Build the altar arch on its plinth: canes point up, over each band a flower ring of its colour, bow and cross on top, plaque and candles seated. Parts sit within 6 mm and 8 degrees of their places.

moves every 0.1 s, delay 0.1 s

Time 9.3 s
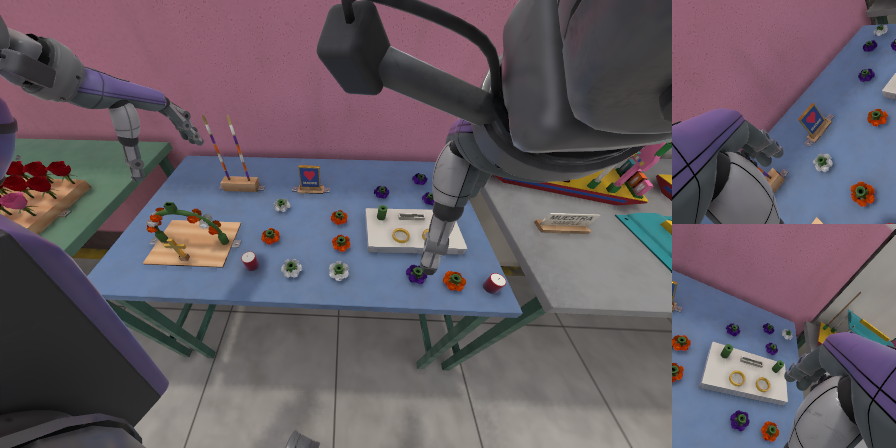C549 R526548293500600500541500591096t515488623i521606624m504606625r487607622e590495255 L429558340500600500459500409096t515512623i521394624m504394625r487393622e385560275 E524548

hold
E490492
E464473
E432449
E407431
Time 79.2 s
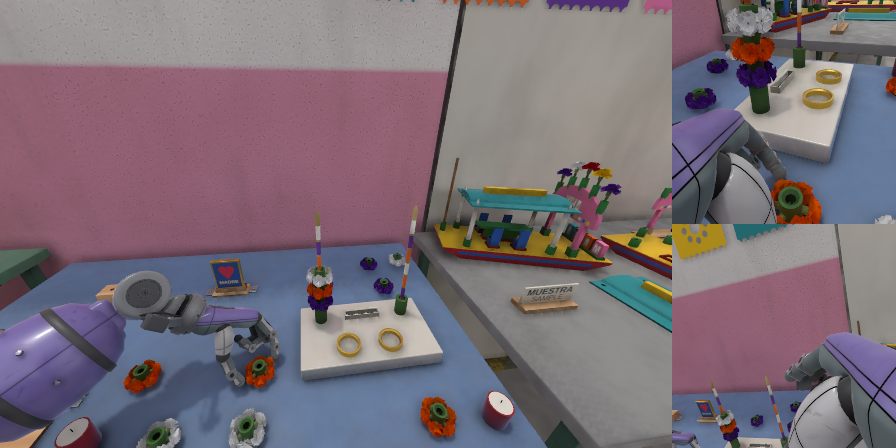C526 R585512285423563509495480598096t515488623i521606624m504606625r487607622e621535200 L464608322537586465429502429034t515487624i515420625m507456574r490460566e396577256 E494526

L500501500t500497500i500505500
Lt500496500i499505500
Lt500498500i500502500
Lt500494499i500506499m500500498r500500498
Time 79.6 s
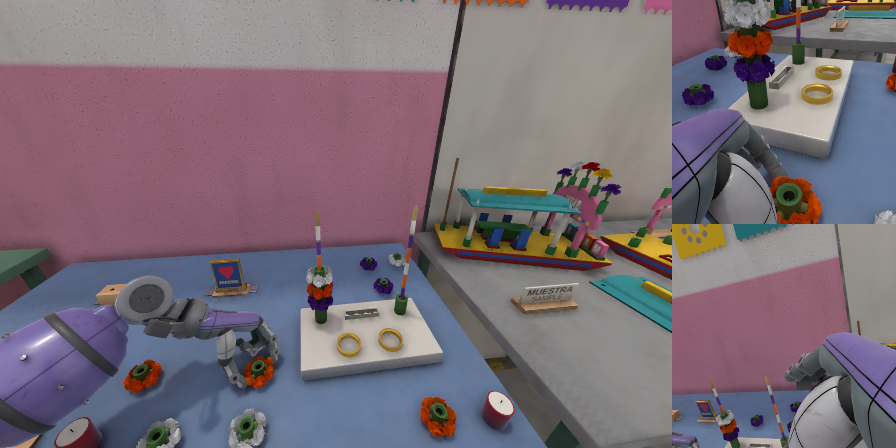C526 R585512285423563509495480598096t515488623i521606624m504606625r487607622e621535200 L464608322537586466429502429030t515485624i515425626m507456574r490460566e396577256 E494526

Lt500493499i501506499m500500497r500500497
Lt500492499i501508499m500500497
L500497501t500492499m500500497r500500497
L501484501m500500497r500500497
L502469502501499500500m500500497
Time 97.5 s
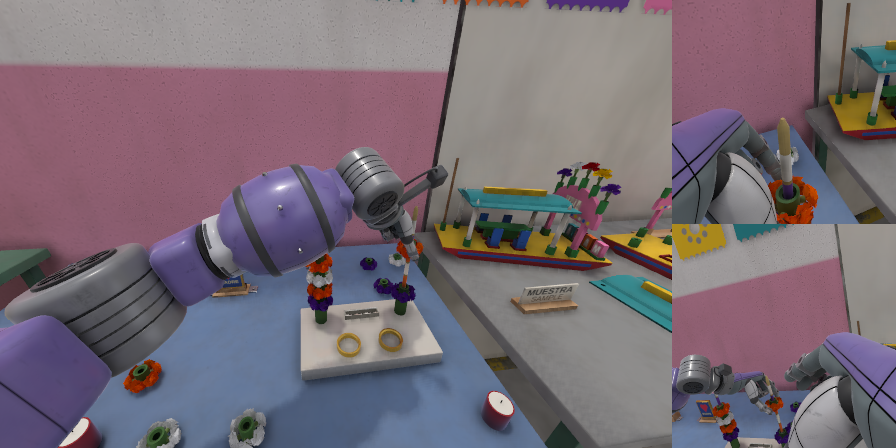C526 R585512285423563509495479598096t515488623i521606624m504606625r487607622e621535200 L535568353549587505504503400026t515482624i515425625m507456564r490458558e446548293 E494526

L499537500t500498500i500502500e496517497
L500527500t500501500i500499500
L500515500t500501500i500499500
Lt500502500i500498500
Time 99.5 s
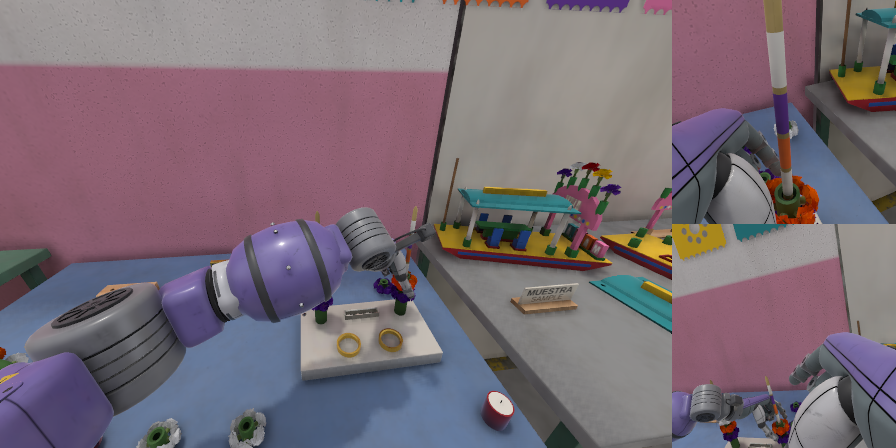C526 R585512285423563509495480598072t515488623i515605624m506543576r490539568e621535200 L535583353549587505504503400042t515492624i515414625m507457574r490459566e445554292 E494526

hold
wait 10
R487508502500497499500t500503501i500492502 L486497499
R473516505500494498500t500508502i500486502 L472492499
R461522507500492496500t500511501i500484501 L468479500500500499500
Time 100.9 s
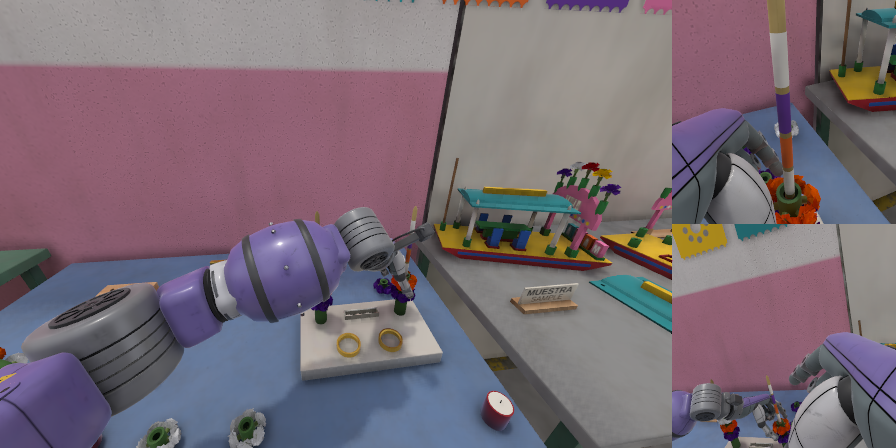C526 R581514286423563507492480598068t515489623i515601625m507543575r490540566e621536201 L531582353549587505504503400042t515492624i515414625m507457574r490459566e440554292 E494526

R454527508501491496500t500511501i500488500 L474465500e477482499
R453529508501490496500t500510500i500496500 L486454499501500499500e487475501
R454528508500490496500t500510500i500496500 L494449498501500498500e496474502
R452528508500490496500t500502500i500495500m500500499 L493447494501500498500e493474500
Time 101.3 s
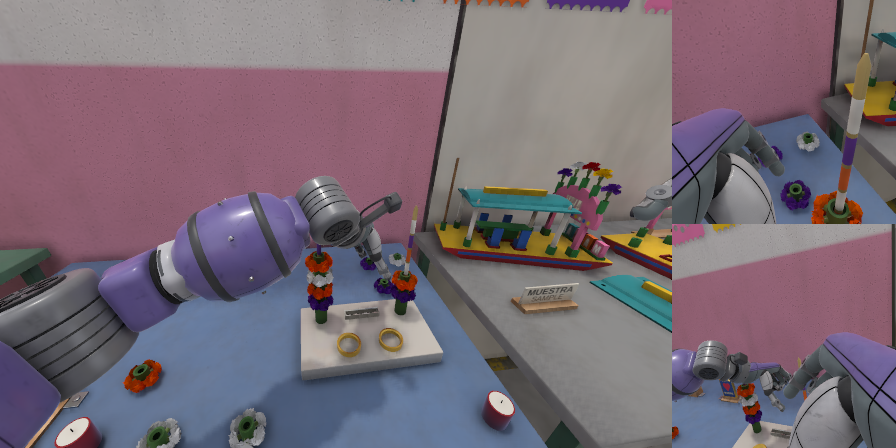C526 R562526289427568497477480595048t515503625i515587626m507543575r490540566e623535207 L522566353551586506504504400042t515492624i515414625m507456574r490459566e433545292 E494526

R452528508501490496500t500514500i501481498m500500497r500500498 L486450490501499497500e488478498
R453528508501490496500t500502500i500499500m499500500r500500501 L477456485502499497500e478483494
R453529508500490496500t500502499m500500501r500500501 L471460480502500497500e470486490
R452529508500490496500t500498499r500500501 L465466476502500497500
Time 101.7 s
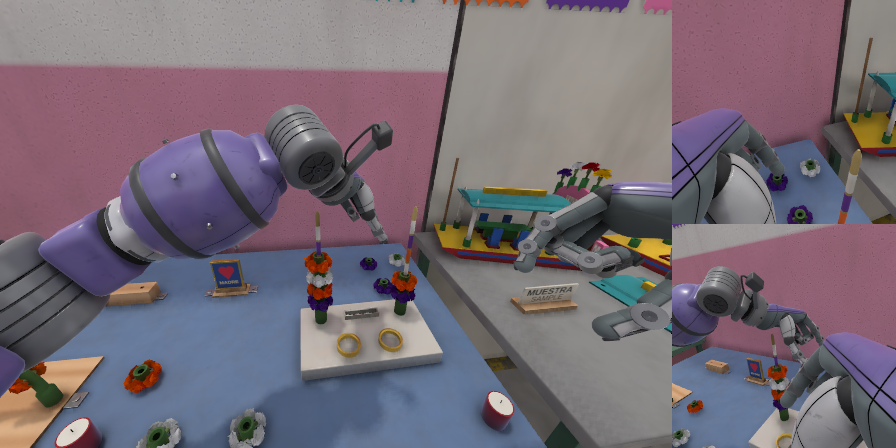C526 R541539292433573485461482590034t515511625i515578625m506543573r490540566e625534224 L514545348554584509506507400042t515492624i515414625m507456574r490459566e424537289 E494526

R453528508501491495500t500499500i500504500 L463473474501500497500
R454529508501491495500 L460479473501500497500
R454530508501490496500 L458483472502499497500
R454530507501490496500 L457487471502499496500e460502472
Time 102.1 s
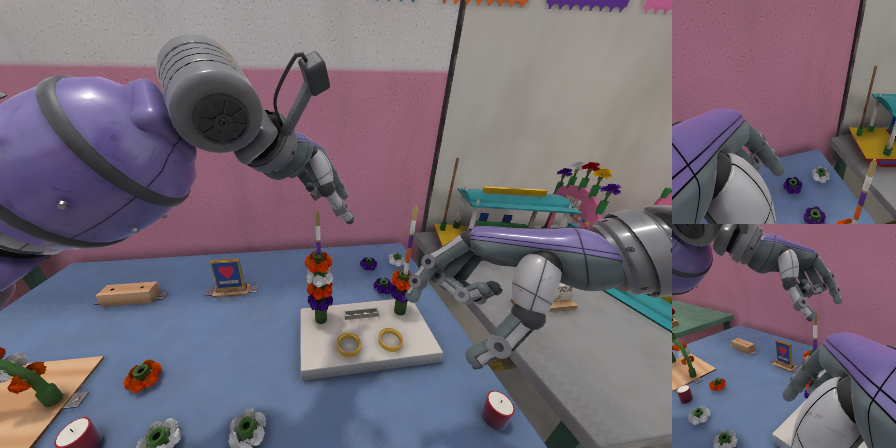C526 R520552295441577476446484583040t515509625i515584625m507543575r490540566e622539250 L497533336558581512507510401042t515492624i515414625m507456574r490459566e408536281 E494526

R454530507501491496500 L456490470501500497500e459502467
R453531507501490495500e469515555 L454492469501500497500e459504462
R454532507501490495500e464515551 L454494469501500497500
R455533507501490496500e461516545 L455496469501500497500
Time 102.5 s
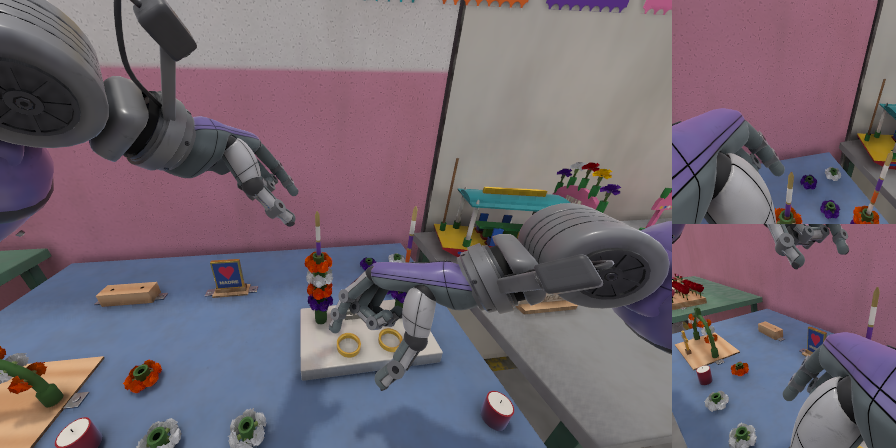C526 R500566298451581468433488573040t515509625i515584625m507543575r490540566e608546274 L478528323562577515509512401042t515492624i515414625m507456574r490459566e390538265 E494526

R456533506500490496500 L456498470501500497500
R457534506501490495500 L455498470501500497500
R457536505501489495500 L454499469501500497500
R460538504501489496500 L455499469501500497500
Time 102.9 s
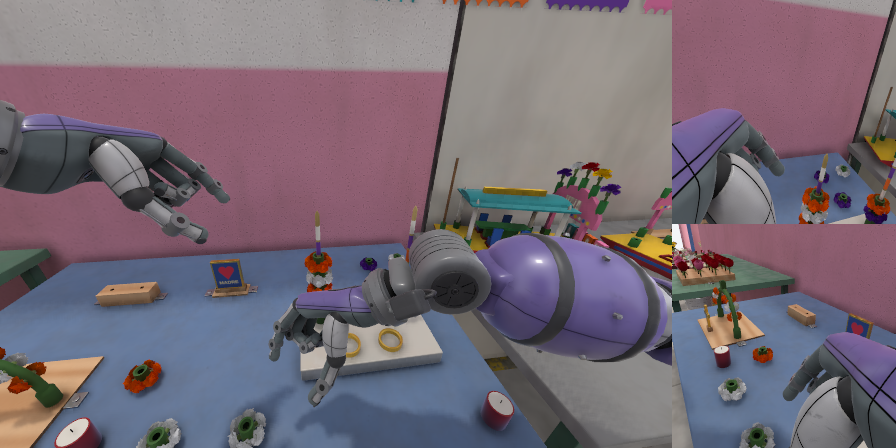C526 R481581300462584461421493561040t515509625i515584625m507543575r490540566e590554290 L459527310565574517510514402042t515492624i515414625m507456574r490459566e377540239 E494526

R463540503501490496500 L455499468502500497500
R475535501501492496500 L456499469
R485528499501494497500 L455498469501500498500e509473414
R494515499500497499500 L456497469502499496500e517484428
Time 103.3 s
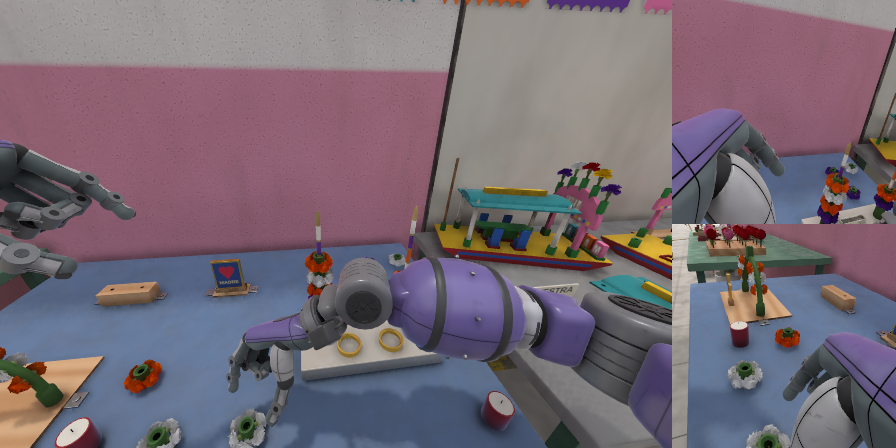C526 R468597301474586457413498549040t515509625i515584625m507543575r490540566e575561295 L439527296567571519511516402042t515492624i515414625m507456574r490459566e375530202 E494526

R498506500500499500500 L454497468502499496500
L456498467501500497500
L456498467501500497500
L458498467502500498500
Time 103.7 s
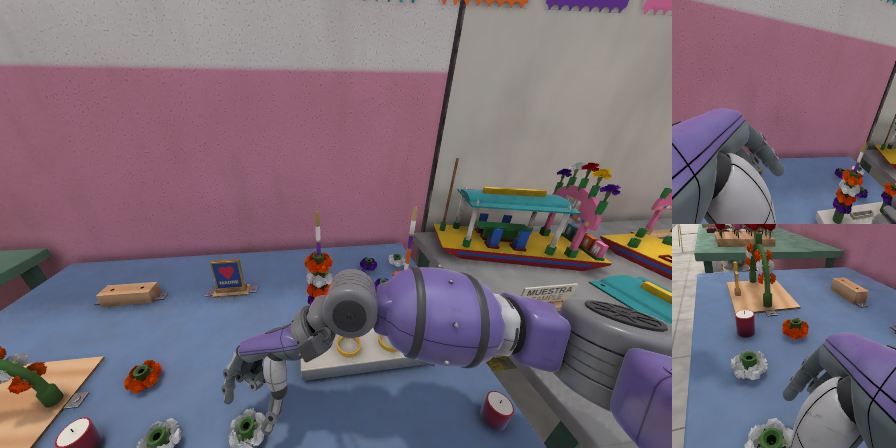C526 R467599301475587457412498547040t515509625i515584625m507543575r490540566e574562295 L420525282571566522513519403042t515492624i515414625m507456574r490459566e383531179 E494526

L460498467501500498500
L468499472501500498500
L478499478
L488499487500501499500
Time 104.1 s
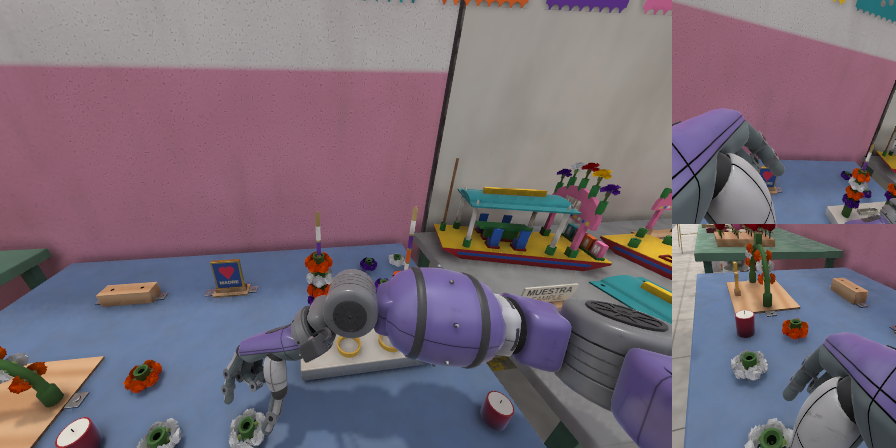C526 R467599301474587457412498547040t515509625i515584625m507543575r490540566e574562295 L404524269574563525515521403042t515492624i515414625m507456574r490459566e388535170 E494526

hold
hold
hold
R499509499
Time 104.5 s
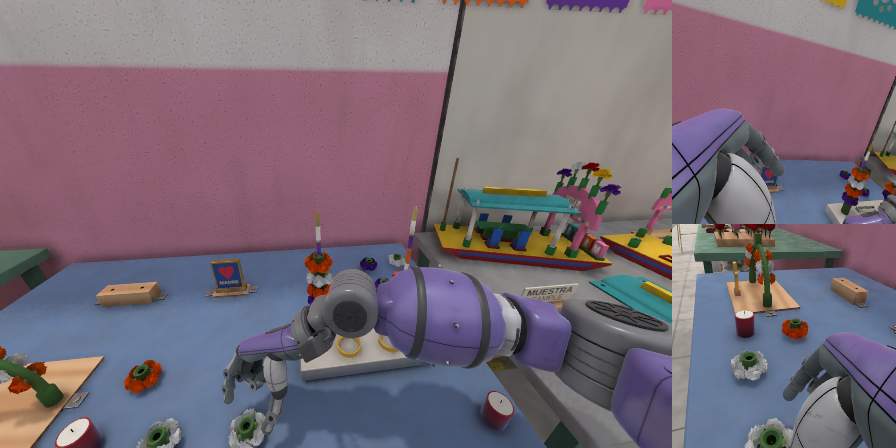C526 R467599301474587457412498547040t515509625i515584625m507543575r490540566e574562295 L402524267574562524514521403042t515492624i515414625m507456574r490459566e388536170 E494526

R498518498t500502500i500497500e498506499
R498521497t500504500i500495500
R499518497
R499511498t500503500i500495500
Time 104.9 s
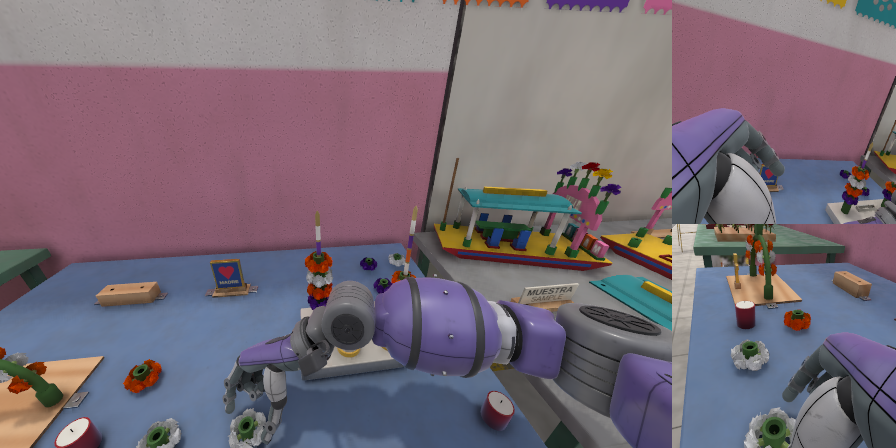C526 R466606300475586457412498547036t515512625i515581625m507543575r490540566e574565294 L402524267574562524514521403042t515492624i515414625m507456574r490459566e388536170 E494526

Rt500503500i500495500
Ri500495500
Rt500504500i500495500
Rt500504500i500498500
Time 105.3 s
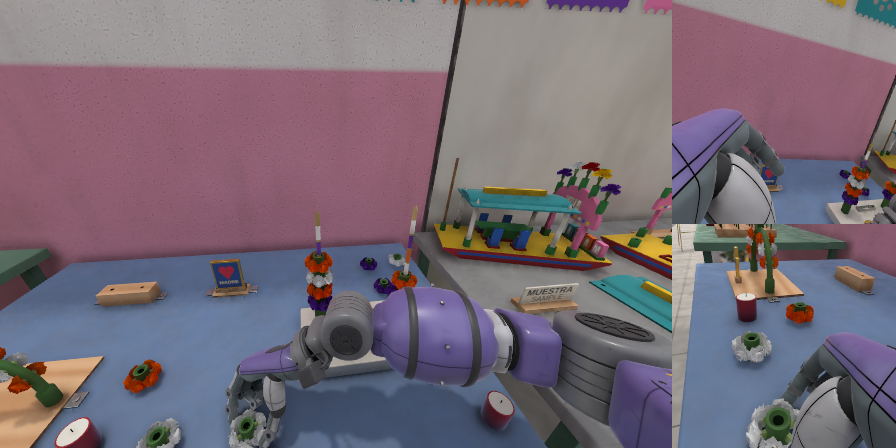C526 R466608300475587457412498547029t515515625i515575626m507543575r490540566e573566294 L402524267574562524514521403042t515492624i515414625m507456574r490459566e388536170 E494526

Rt500504499i500497499m500500499r500500499
Rt500507499i500493499m500500497r500500497
hold
R501498501t501507499i501492499m500500497r500500497
R502486502500501500500t500508499i501492499m500500497r500500497
R505472504500502500500m500500497
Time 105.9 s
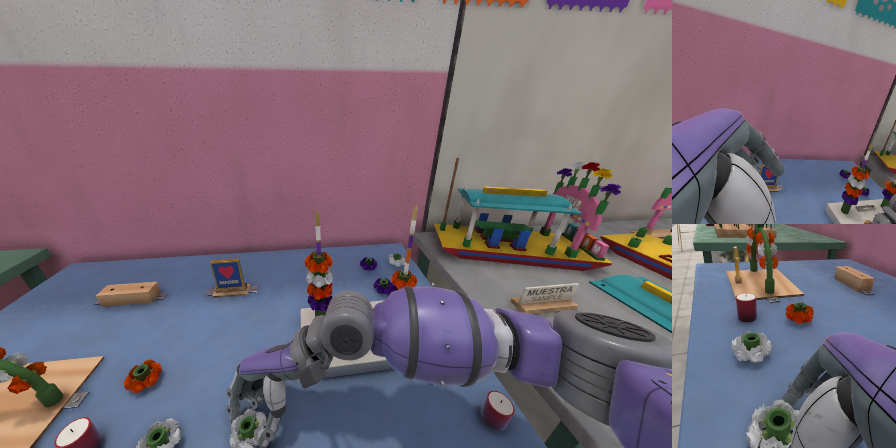C526 R466607300474586457412498547027t515516624i515574625m507544571r490540563e574565294 L402524267574562524514521403042t515492624i515414625m507456574r490459566e388536170 E494526

R513462510500504500500m500500497r500500497
R521459516500507500500
R527460520500509500500t501507499m500500497r500501498
R530461522500511500500
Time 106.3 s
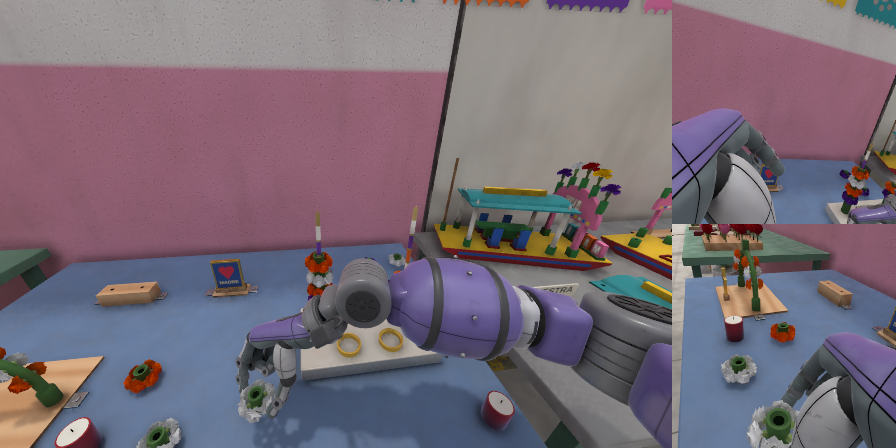C526 R473591305471587460416497555026t515517624i515573625m507544568r490540559e582556294 L402524267574562524514521403042t515492624i515414625m507456574r490459566e388536170 E494526

R531461523500511500500e525476491
R531462523500511500500m500501498r500501498e524476490
R532463524500511500500
R532463524500511499500
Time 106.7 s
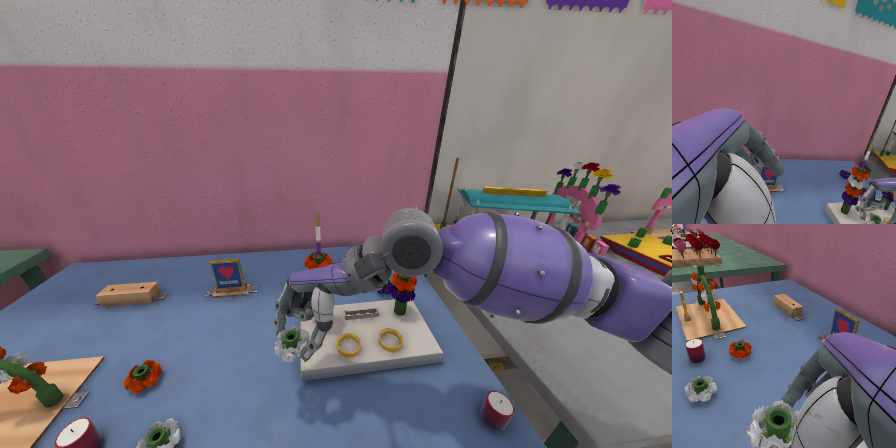C526 R486574315464587465427497568026t515518624i515573625m507544565r490542558e592546289 L402524267574562524514521403042t515492624i515414625m507456574r490459566e388536170 E494526

R532464524500511499500
R532465524500511500500
R532465524500511500500t500507500i501492499
R532466524500511500500
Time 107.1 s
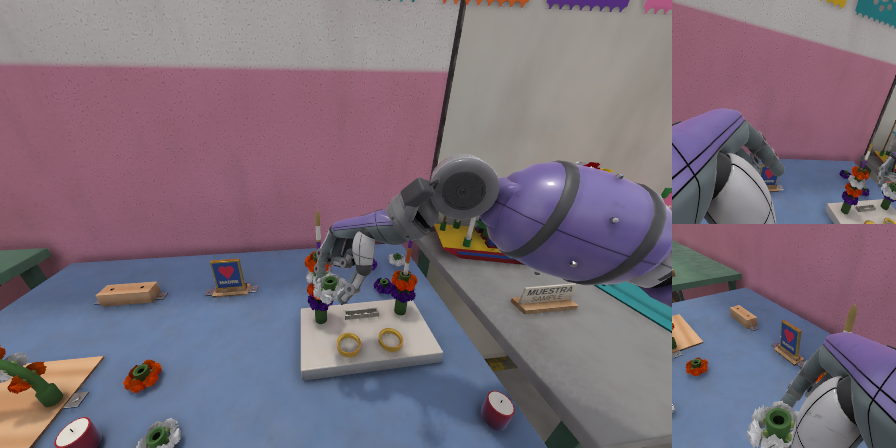C526 R501558326459587472440497580025t515518624i515572625m507545564r490542557e598539285 L402524267574562524514521403042t515492624i515414625m507456574r490459566e388536170 E494526

R533467525500511500500
R534467526500511500500e507485493
R536469527500512500500e505483494
R536471527500512500500
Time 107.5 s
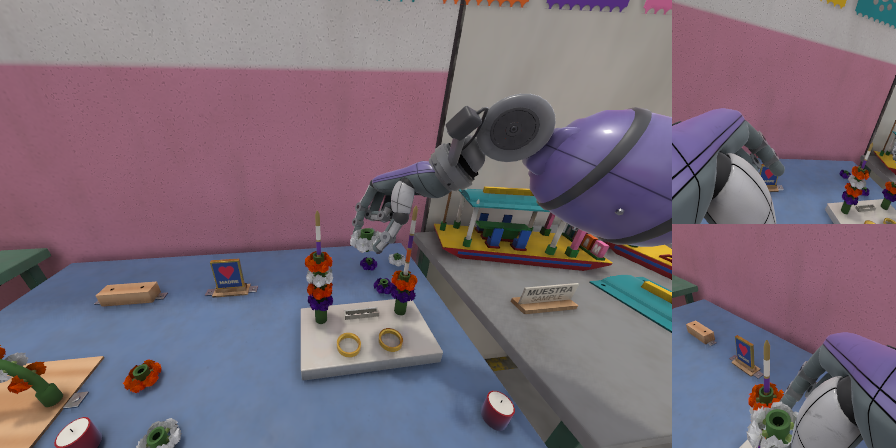C526 R515543338455587479454497589025t515518625i515571625m507545564r490542557e602533282 L402524267574562524514521403042t515492624i515414625m507456574r490459566e388535170 E494526

R536475528500512500500
R537480529500512499500
R532489524500510499500 L500500500
R524497517500507500500
